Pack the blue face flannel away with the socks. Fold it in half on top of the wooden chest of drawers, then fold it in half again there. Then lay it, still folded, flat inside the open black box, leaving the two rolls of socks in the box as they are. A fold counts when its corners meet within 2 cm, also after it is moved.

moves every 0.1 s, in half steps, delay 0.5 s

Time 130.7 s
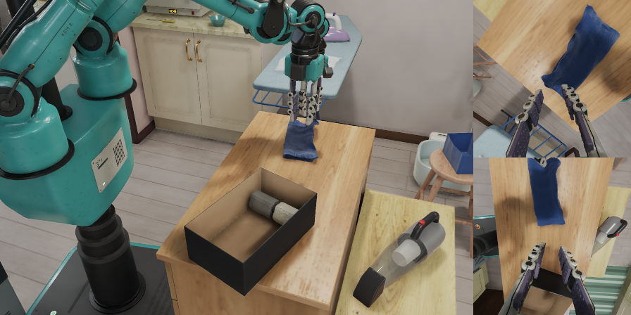C535 R535639484500600500586500448030e441533459 L550662538499600499421499439040e467539534

R420478378499524502500 L495498504497480500500
R420478378499522502500 L495498504498480503500
R420476378500522500500 L495500504498478503500
R419476379500522500503 L495500504499478502500
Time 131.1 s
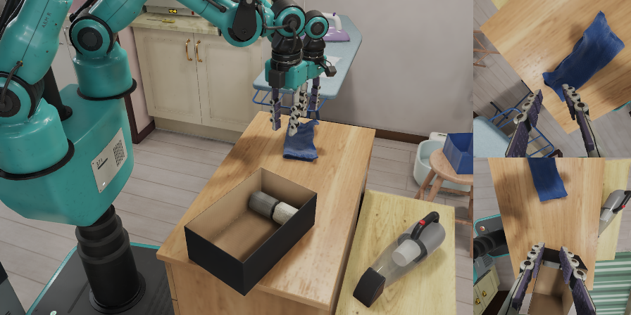C535 R522634464501600500578500437033e430522451 L549663539499600498431498427043e468539535

R419476379499522502500 L495500504497478500500
R419478379499522502500 L494498505497480500503
R420478378499524502500 L494498505497480500500
R420478378499524502500 L494500505499480502500
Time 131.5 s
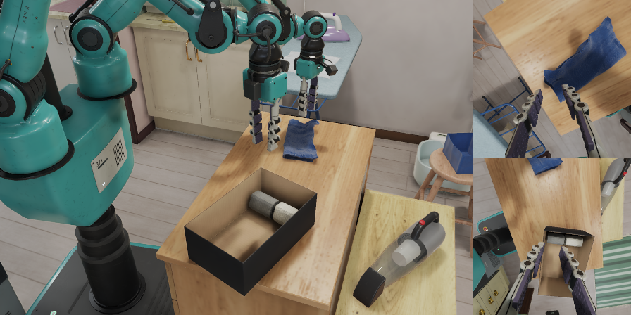C535 R509631444500600500568500427033e419515443 L548663540498600496440496420043e468539536

R420476378497524500500 L495500504499478502500
R420476378497522500500 L495500504497478500500
R420476378497522500503 L495500504497478500500
R420476378499522502500 L492500504496480502500
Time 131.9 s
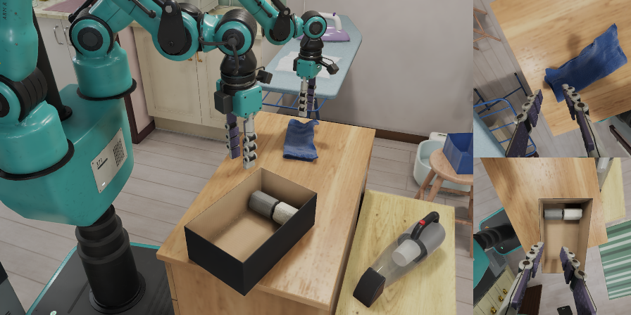C535 R495627424500600501558500419036e408511438 L548664541498600494451494413043e468540537

R420476378499522502500 L494500505498480503500
R422478379499524502500 L494500505499480502500
R422478379499524502500 L495500504499478502500
R424478383497522500500 L495500504497480500500
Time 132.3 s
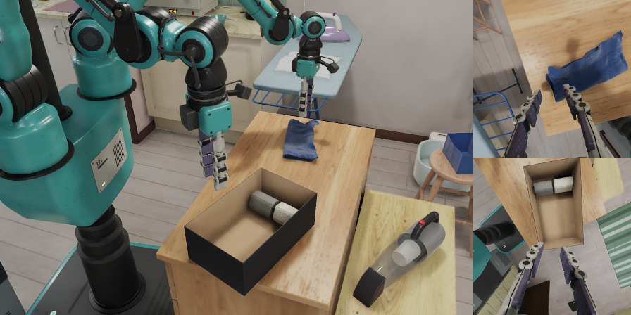C535 R482624404500600500547500412036e398509436 L547664541498600493462493408046e468540537

R434480399497518500500 L495498504497482500500
R447484421497514500500 L495498504497486500500
R468488453
R484492475499504502500
